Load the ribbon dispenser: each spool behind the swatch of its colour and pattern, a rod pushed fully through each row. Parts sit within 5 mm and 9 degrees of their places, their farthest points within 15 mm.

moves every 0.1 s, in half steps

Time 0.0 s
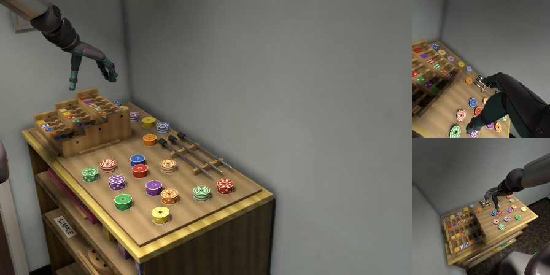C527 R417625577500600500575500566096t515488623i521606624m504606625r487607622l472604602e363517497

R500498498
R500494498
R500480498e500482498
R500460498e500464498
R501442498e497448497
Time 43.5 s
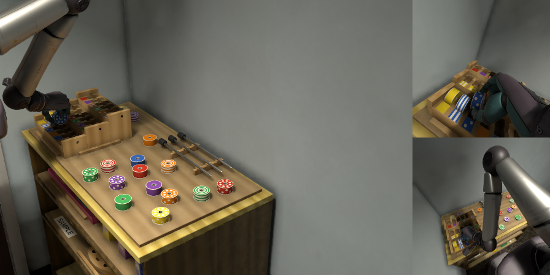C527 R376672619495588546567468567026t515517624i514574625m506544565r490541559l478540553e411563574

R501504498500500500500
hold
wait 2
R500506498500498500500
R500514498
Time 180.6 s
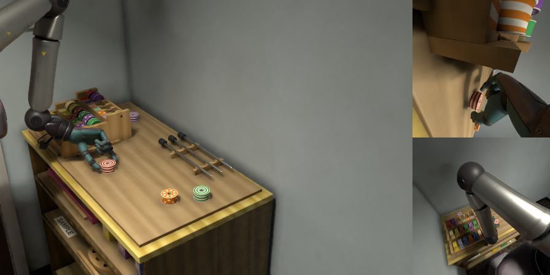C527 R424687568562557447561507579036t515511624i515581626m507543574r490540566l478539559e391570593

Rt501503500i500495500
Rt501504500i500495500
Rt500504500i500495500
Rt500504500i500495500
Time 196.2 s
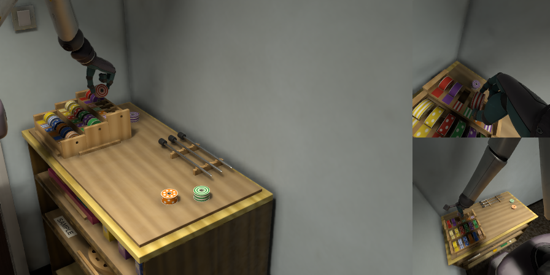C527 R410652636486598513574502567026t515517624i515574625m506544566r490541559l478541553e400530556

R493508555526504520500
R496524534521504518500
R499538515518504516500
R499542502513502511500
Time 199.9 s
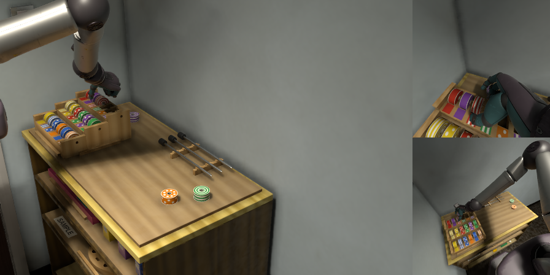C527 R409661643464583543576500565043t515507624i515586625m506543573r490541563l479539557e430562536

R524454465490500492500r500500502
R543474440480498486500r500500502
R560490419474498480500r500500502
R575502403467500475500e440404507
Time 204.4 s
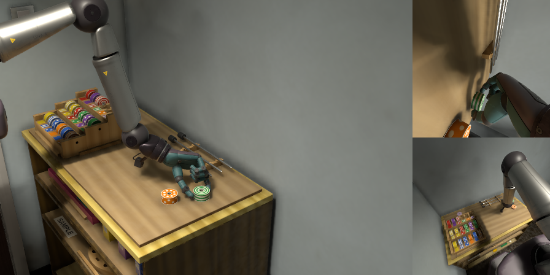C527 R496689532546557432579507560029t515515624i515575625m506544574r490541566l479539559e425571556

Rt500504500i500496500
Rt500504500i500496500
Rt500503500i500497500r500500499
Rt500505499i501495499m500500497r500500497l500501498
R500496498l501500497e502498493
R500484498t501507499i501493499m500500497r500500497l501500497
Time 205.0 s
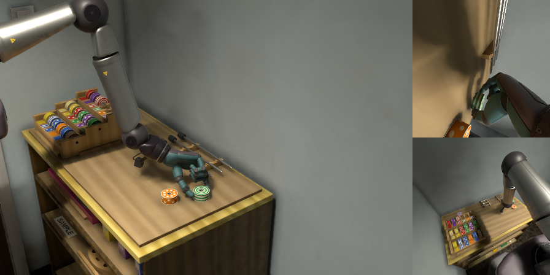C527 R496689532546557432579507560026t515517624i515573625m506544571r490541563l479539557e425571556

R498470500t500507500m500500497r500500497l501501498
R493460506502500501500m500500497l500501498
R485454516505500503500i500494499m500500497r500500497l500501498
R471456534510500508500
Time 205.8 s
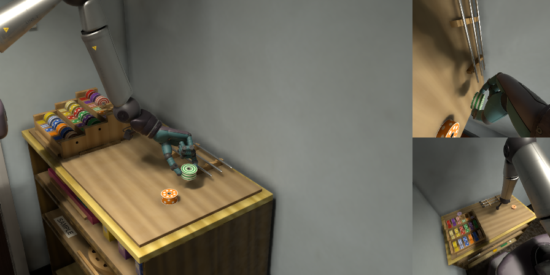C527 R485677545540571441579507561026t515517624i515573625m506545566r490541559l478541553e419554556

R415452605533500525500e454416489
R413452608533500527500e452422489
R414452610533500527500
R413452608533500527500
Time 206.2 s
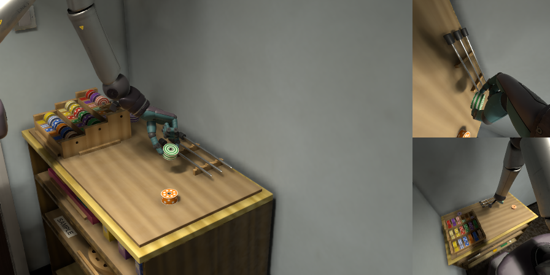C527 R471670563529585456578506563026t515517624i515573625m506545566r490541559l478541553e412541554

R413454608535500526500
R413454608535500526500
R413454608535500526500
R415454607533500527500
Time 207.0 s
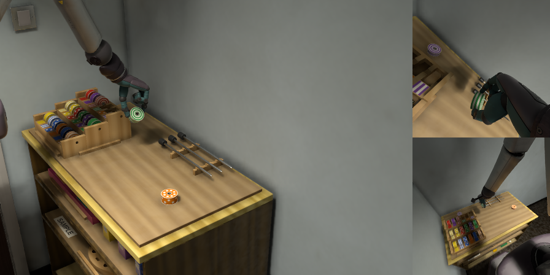C527 R443657600502600491576504565026t515517624i515573625m506545566r490541559l478541553e400527550

R415460607535500526500
R415462605535500526500
R415464607535500526500
R418470603533500525500t499506499
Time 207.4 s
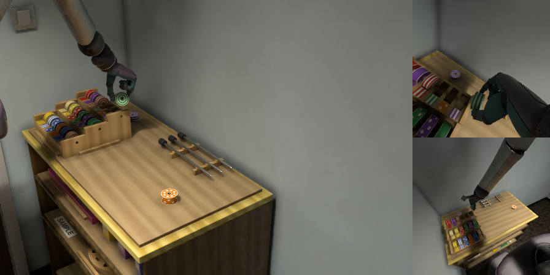C527 R429652618488599510576503565026t515517624i515573625m506545566r490541559l478541553e401526547

R423476595530500523500
R430482585528500522500e553540481
R440490574525500519500
R456506556520502514500
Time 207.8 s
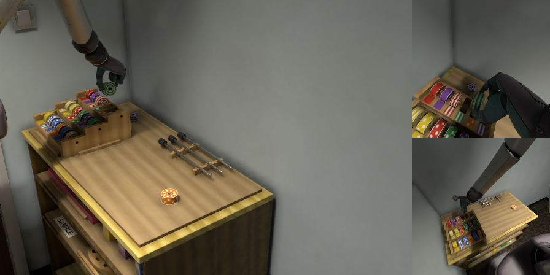C527 R417649632477594524575502566026t514517624i515573625m506545566r490541559l478541553e407531545

R468524539515500511500
R481542521
R490554509505500503500
R494552501
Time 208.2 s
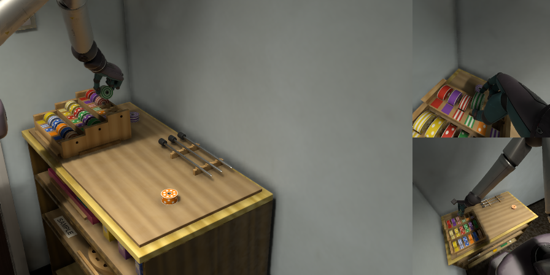C527 R414656636473592528575502566026t514517624i515573625m506545566r490541559l478541553e416541544

R495542497
R499526496
R501512498
hold
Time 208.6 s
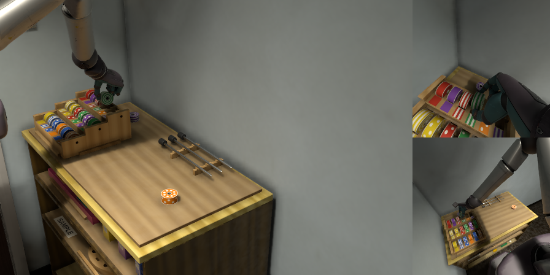C527 R414660636473592529576501565026t514517624i515573625m506545566r490541559l478541553e420547544

Rt501507499
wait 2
R498506499500502500500
R495512497
R492514502
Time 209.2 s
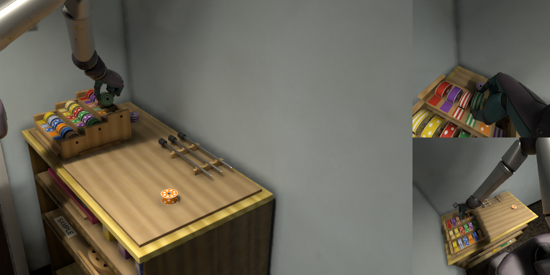C527 R414661636474592529576502565026t515518624i515573625m506545566r490541559l478541553e421548545

R493512504502502500500
R496514501507502504500
R501516494513500509500
R507518486521500518500
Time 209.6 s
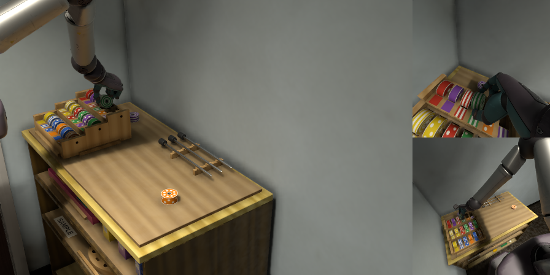C527 R413664637472591531576501564026t515518624i515573625m506545566r490541559l478541553e424552543

R509516485528500520500
R509518487525500519500
R506518492519500512500
R503514495
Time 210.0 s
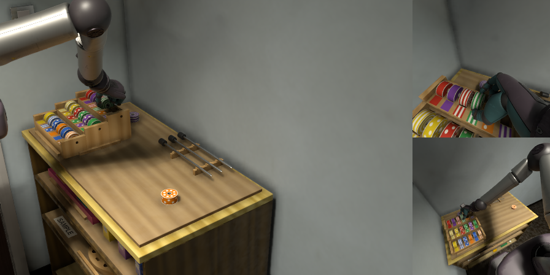C527 R414666635464583542576501565026t515518624i515573625m506545566r490541559l478541553e432568530

hold
hold
hold
hold
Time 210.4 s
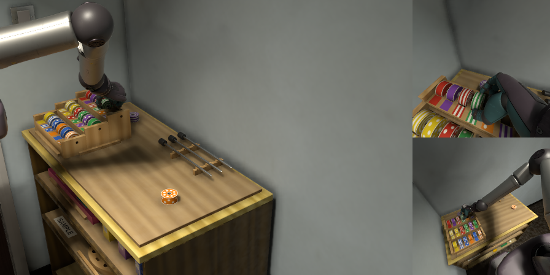C527 R415667635463582544576500565026t515518624i515573625m506545566r490541559l478541553e434571527

Rt500503500i500497500
R500498498t499500500i500499500
Rt500498500i500502500
R500496498t500496500i500504500
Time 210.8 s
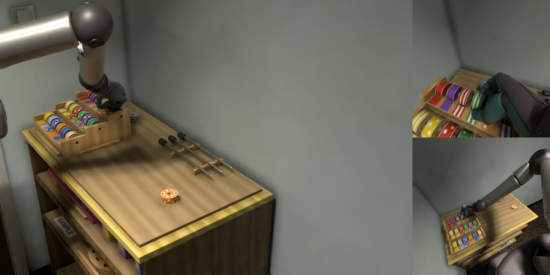C527 R415667635463582544576500565028t515517624i515574625m506545566r490541559l478541553e434571527

R498494499t500490500i500512500m500500502r500500502l500500501
R498492499t500490500i500511500m500499505r500499504l501498503
R498480499t500494500m500500505r500499505l500498503
R500464500498500499500m500499505r500499504l500500503
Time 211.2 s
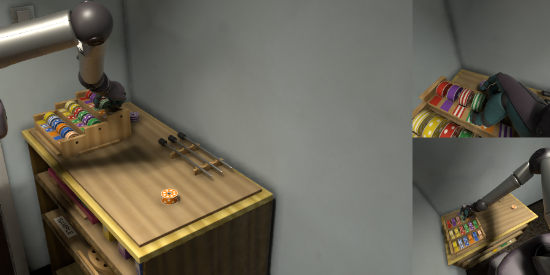C527 R414666635463582544576500565043t515507624i515586625m506544570r490540563l479539556e433570527

R498442500493500496500l500500502
R500428498487500491500m500500502r500500502
R503436487483500488500m500500501l500500501e442376539
R513452470480500484500m500500501l500500501e438386532
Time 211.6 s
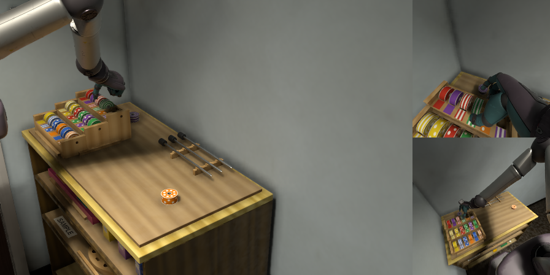C527 R415658635465585540576500565043t515507624i515586625m506544573r490540565l478540558e427554532

R527474444475500481500e432396527
R541490422470500477500e427398528
R552502403465500474500l501500501
R558510391462500470500
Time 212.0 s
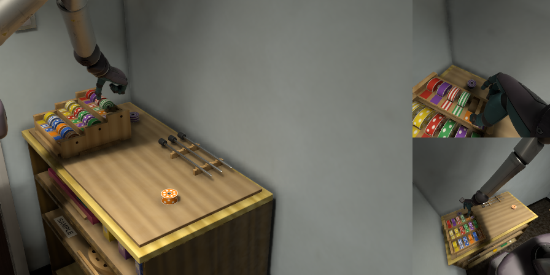C527 R420655626475593528576501564043t515507624i515586625m506543574r490540566l478540559e416538536

R562516384460500471500
R563522379459500469500
R565526379459500469500
R565528379460500471500e470482530
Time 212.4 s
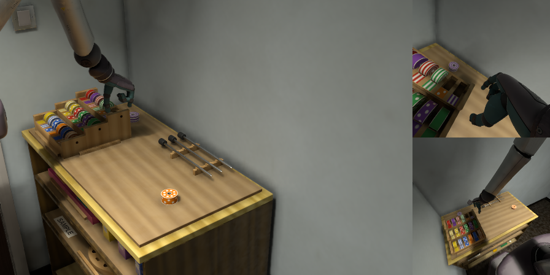C527 R431659605493600504577503564043t515507624i515586625m506543574r490540566l479540560e407529541

R565530379460500471500
R565532379460500471500
R563536379460498471500
R563536379460498471500
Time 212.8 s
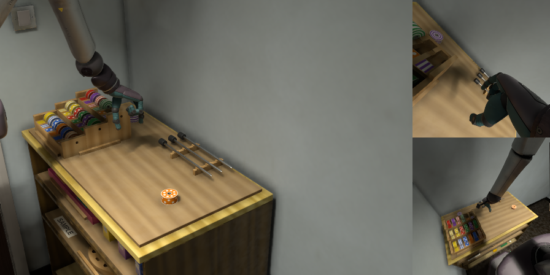C527 R442664585508598483577505563043t515507624i515586625m506543574r490540566l479540560e405529545

R563536379460498471500e522532523
R563538379462500470500
R563538379462500470500
R563538379462500470500
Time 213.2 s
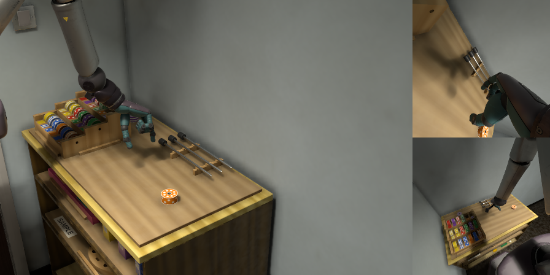C527 R453670565524590463578506563043t515507624i515586625m506543574r490540566l479540560e409535548

R561540380460500471500
R561540380460500471500e544572520
R560540382462500472500
R559538387465500474500
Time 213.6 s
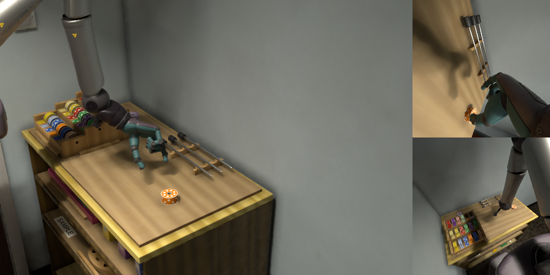C527 R464676545537575445579507561043t515507624i515586625m506543574r490540566l479540560e416545552

R553536398470500477500
R545532415472498480500
R531528435480498484500
R518524456485500489500
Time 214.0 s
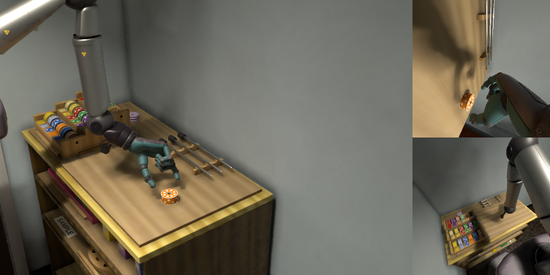C527 R472681531545561434579507561043t515507624i515586625m506543574r490540566l479540560e422557553

R508516475492500494500
R505508488
hold
hold
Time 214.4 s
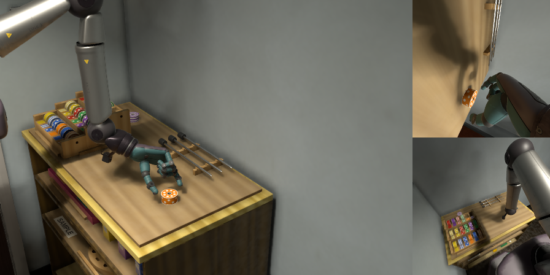C527 R474683527546557432579507560043t515507624i515586625m506543574r490540566l479540560e423561554

hold
hold
R498518500t500505500i501495500
R498534500
R498540500t500505500i500495500
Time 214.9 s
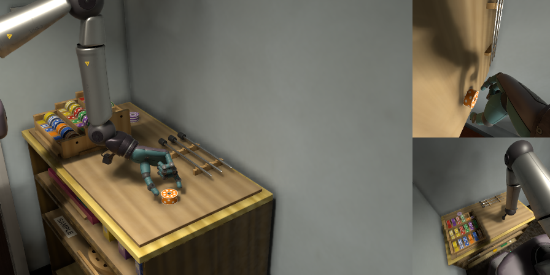C527 R474685527546557432579507560038t515510624i515583625m506543574r490540566l479540560e424563554

R498532500t500504500i500495500
R498520500i500495500
Rt500503500i500495500
Rt500504500i500495500
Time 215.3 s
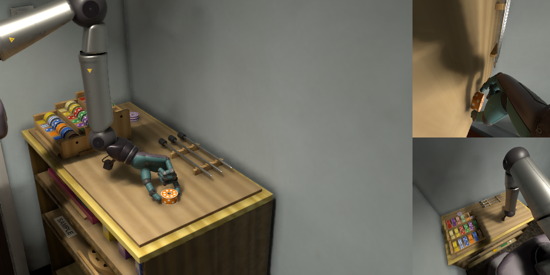C527 R474689528546557432579507560031t515514624i515577625m506543574r490540566l479540560e425567555

Rt500504500i500495500
Rt500504500i500495500
Rt500501500i500499500
Rt500505499i500495499m500500498r500500498l500500499
R500496498t501506499m500500497r500500497l500500497
R500486498t501507499i501493499m500500497
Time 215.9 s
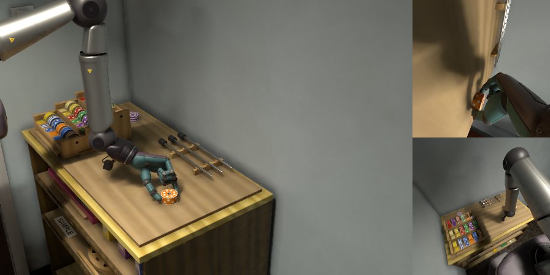C527 R474689528546557432579507560026t515517624i515573625m506543572r490540564l479540558e425568555

R498472500m500500497r500500497l500500498
R493460506502500501500t500506499m500500497r500500497l500500498e490458492
R490454517505500503500m500500497l500500498e485446489
R480454534512500507500t500506500m500500497r500501498l500501498e479436489
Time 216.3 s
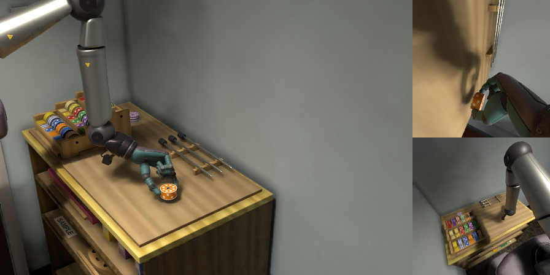C527 R473684529546558433579507560026t515517624i515573625m506544568r490540561l479540555e424562554

R470456555517500512500e471430493
R458454578525500519500e463418491
R449452595530500523500t500507499m500501499r499501499l500500499
R442450607535500526500
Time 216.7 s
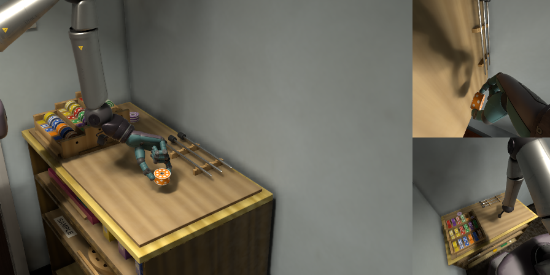C527 R467678540540569440579507561026t515517624i515573625m507544566r490541559l478541554e418550553

R439448612536500528500
R438448616538500528500
R436448617538500530500
R436448617538500530500e454434474
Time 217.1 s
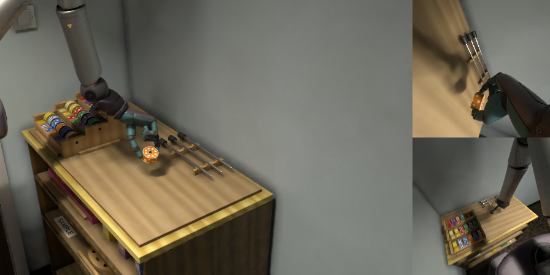C527 R457670559529585456578506563026t515517624i515573625m506544566r490542559l478541553e410536550

R438448616538500530500e458442473
R438448616538500530500e463452474
R438450616538500530500
R438450616538500528500
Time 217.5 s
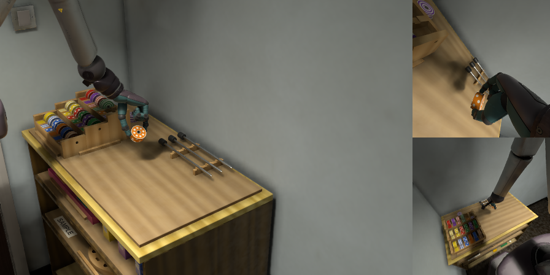C527 R447663578514596475577506564026t515517624i515573625m506544566r490542559l478541553e403528546

R438452616538500528500
R438454616538500530500
R438456616540500529500
R438456616540500529500
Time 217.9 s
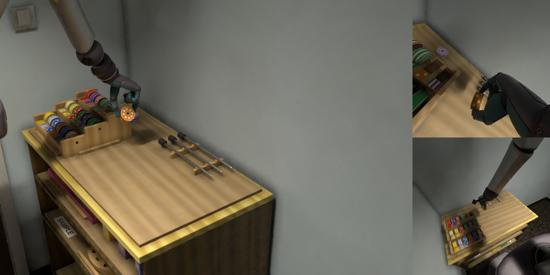C527 R436656598498600495576504565026t515517624i515573625m506544566r490542559l478541553e401524544

R439460614538500528500
R442466609536500528500
R446472600535500526500
R454480588530500523500e560546469
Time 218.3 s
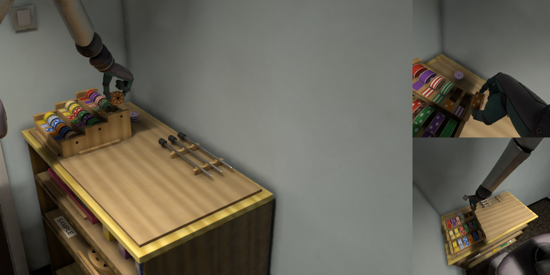C527 R426650617483597515576503565026t515517624i515573625m506544566r490542559l478541553e405527540

R459490574528500520500e561554473
R469506557520500514500e561560481
R479526538515500509500e559566488
R487544522e558570492
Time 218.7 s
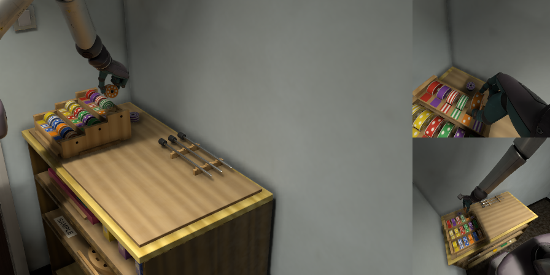C527 R421651628475593527575502566026t515517624i515573625m506544566r490542559l478541553e414535537

R494554508505500503500e552570495
R496550501
R497542497
R498526499
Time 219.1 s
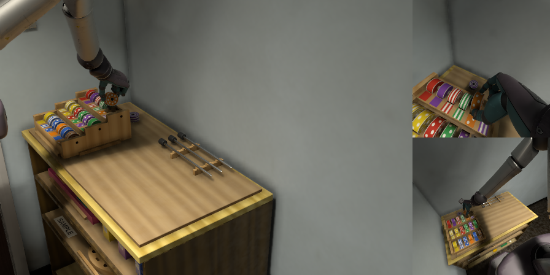C527 R420658629473592528575502566026t515517624i515573625m506544566r490542559l478541553e421545536

hold
hold
hold
hold
R500506498500502500500
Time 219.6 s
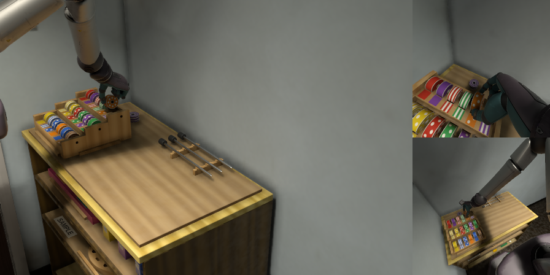C527 R420660629473592528575501566026t515517624i515573625m506544566r490542559l478541553e423547536

R497512497500502498500
R494512499
R492510502
R496512501505500505500
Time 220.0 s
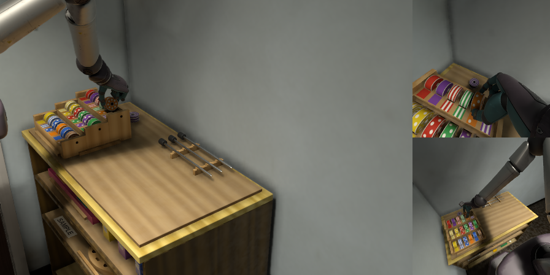C527 R419662629474592528576501565026t515517624i515573625m506544566r490542559l478541553e423549537

R501516496513500509500
R507520488521500518500
R510518483528500520500
R509516485525500517500
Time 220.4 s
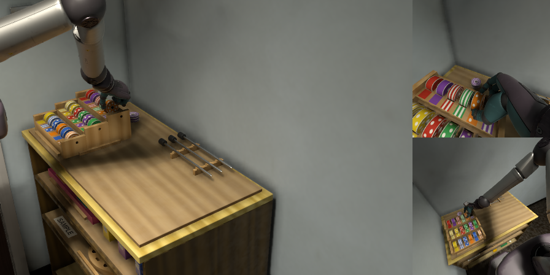C527 R420665628468587536576501565026t515517624i515573625m506544566r490542559l478541553e430560528

R506514490517500512500
hold
hold
hold
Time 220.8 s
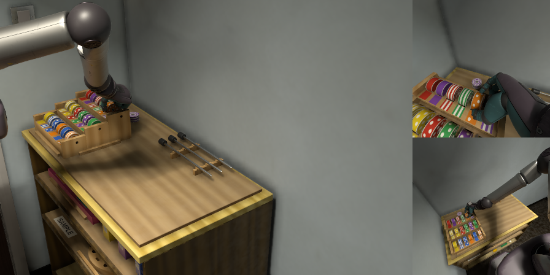C527 R420667628463583542576500565026t515517624i515573625m506544566r490542559l478541553e434569519

hold
Rt501505499i500495499
R500498498t500502500i500498500
R500496498t500499500i500501500
R500494498t500497500i500503500
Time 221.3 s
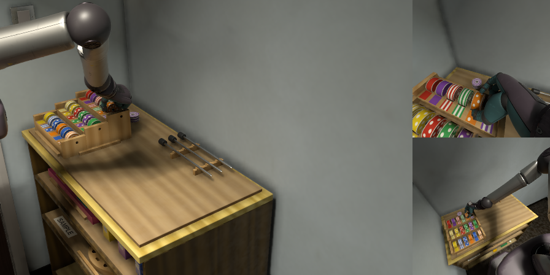C527 R420667628463583542576500565028t515516624i515574625m506544566r490542559l478541553e434569519

Rt500495500i500505500
R498492499t500489500i500512500m500499504r500499503l500499502
R498480500500500498500t500493500m500500505r501498503l501499504
R498464500499498496500m500500506r501498504
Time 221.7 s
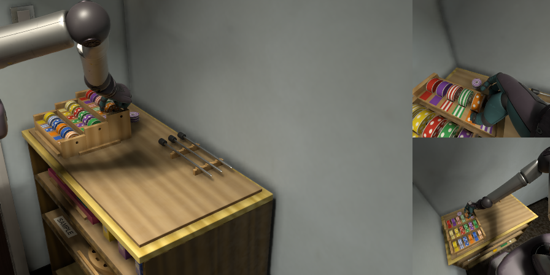C527 R420666628463583542576500565039t515509624i515583626m506544568r490541560l478540555e433568519

R499450502494492491500m500500504r500499503l501500504
R500446508490486484500m500499503l500500502
R510456531485480479500r500500502l500500502
R522470556482476476500m500500501
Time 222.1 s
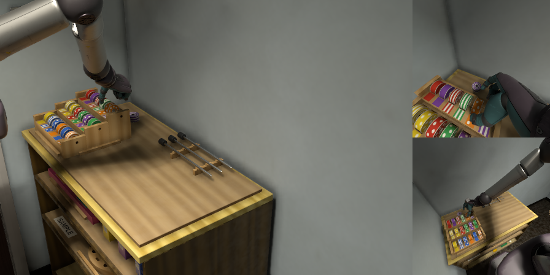C527 R421658629467587536572498570043t515507624i515587625m506543574r490539564l479539559e428555525

R538488589479474472500r500501501
R548502612478472468500r500501501
R548520618478472468500
R543536609477472466500
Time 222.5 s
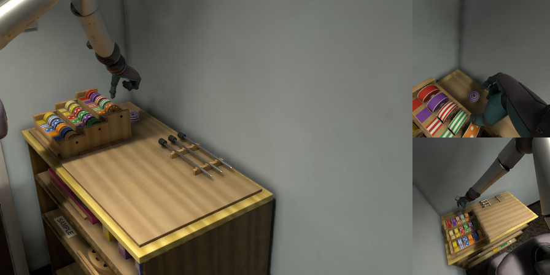C527 R427659641475594523562498579043t515507624i515587625m506543574r490540566l479539560e417546551

R531558583479472466500
R519578559480472468500
R510590533481474472500
R504590516484478475500
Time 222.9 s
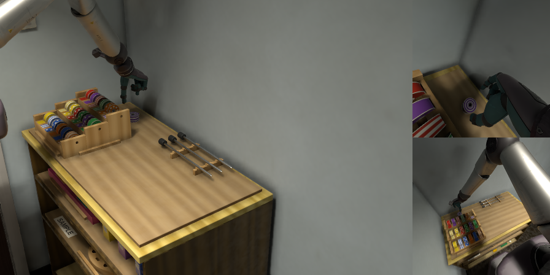C527 R433670655490599507546498589043t515507624i515587625m506543574r490540566l479539560e407552572

R499576502487484481500
R497558497492488485500
R497534497
R500516500
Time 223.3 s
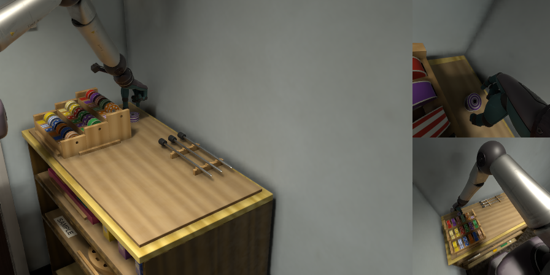C527 R433681655499600500539500592043t515507624i515587625m506543574r490540566l479539560e406559578

R498504500500498498500
hold
hold
hold
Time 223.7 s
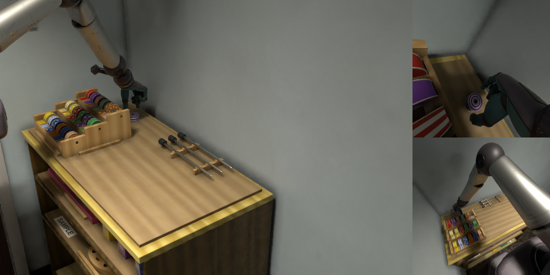C527 R433682655500600500538500592043t515507624i515587625m506543574r490540566l479539560e405560579

hold
hold
R501498496
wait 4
R500516498t500505500i500495500
